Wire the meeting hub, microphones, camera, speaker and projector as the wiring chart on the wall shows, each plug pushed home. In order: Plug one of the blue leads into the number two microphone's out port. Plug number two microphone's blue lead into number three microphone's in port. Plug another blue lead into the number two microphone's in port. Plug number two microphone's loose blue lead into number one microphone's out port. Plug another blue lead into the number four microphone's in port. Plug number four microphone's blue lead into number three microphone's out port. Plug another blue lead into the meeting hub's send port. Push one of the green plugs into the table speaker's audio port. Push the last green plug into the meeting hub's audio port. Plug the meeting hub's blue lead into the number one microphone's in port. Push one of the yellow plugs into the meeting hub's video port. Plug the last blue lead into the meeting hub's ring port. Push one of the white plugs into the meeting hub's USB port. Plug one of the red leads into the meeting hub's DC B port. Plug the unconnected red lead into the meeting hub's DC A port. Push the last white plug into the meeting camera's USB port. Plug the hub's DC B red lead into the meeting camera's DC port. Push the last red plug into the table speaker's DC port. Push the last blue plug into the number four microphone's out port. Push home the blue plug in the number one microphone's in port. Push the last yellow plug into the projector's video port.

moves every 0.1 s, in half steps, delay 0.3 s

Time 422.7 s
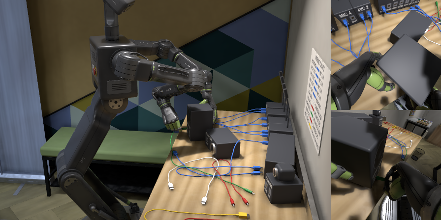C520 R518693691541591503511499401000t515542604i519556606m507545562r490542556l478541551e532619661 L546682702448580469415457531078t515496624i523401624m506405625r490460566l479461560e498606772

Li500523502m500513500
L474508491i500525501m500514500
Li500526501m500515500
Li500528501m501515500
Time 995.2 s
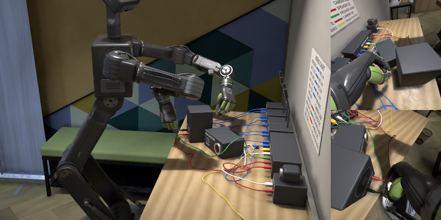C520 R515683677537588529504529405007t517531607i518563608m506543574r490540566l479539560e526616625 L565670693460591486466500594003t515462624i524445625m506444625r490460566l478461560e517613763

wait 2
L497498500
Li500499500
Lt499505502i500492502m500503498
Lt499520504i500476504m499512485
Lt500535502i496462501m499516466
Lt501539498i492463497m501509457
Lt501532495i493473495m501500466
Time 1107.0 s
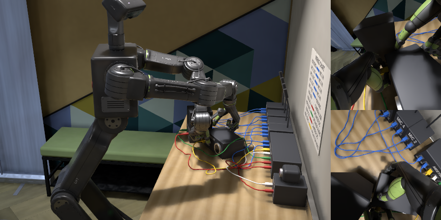C520 R566678670448585511585549522070t515505624i524589625m507591625r490541566l479539560e536611591 L547693657534592521542505409006t517467606i518435609m506455562r490457556l478458550e531611682

R494500498e497512500 L509496502502496494500
hold
Rm500492499 L507496504501498498500
hold
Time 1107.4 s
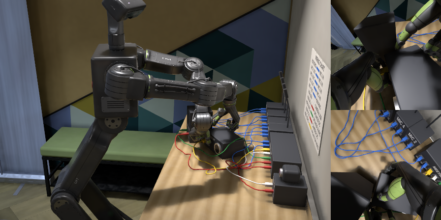C520 R566678670449585511585548522070t515505624i524589625m506591625r490541566l479539560e536611590 L548694657535591523545505411006t517467606i518435609m506455562r490457556l478458550e531611682

Rm499491499
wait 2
L507498504501498496500
R493498496m499491500 L509498502502496494500
L510498504502494494500
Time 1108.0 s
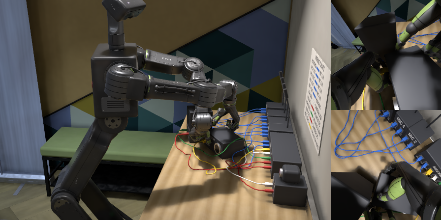C520 R566678670449585511585548522070t515505624i524589625m506591625r490541566l479539560e536612590 L548694657536590524546505411006t516467606i518435609m506455562r490457556l478458550e531612681

R493500496m499490500 L512498505502494494500t507473482i509534472
Rm499489499
Rm499488499
hold
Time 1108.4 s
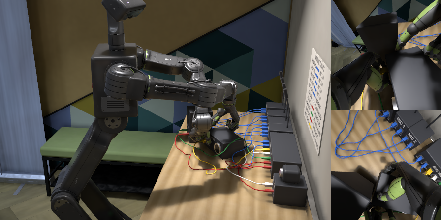C520 R566678670449585511585548523071t515505624i524589625m506592625r490541566l479539560e536612590 L548694657537589526549505413006t516466605i517435608m506455562r490457556l478458550e531612681

Rm499487499
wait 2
R493500496m499487499
R490500496m499486499 L512496505501498496500
L513496506
R490500496m499485499 L515496507504500495500
Lt507473481i509535474
Rm499484499
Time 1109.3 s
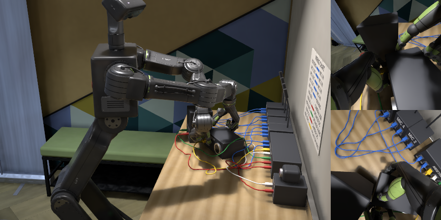C520 R566678670449585511585548523071t515505624i524589625m506592625r490541566l479539560e536612590 L548694657538589526550504413006t515466605i517434608m506455562r490457556l478458550e531612680

Rm499482498
Ri499499500
Ri499498500m498481498 L507498504
Rm498480498
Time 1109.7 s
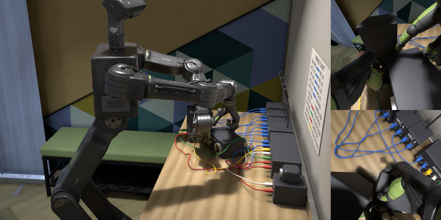C520 R566678670449585512585547523072t515505624i524590625m507593625r490541566l479539560e536612589 L549694657539588527550505413006t515465605i517434608m506455562r490457556l478458550e531612680

hold
Rm498479498
Rm498478498
Ri500497501m498477497
hold
Rm497476497
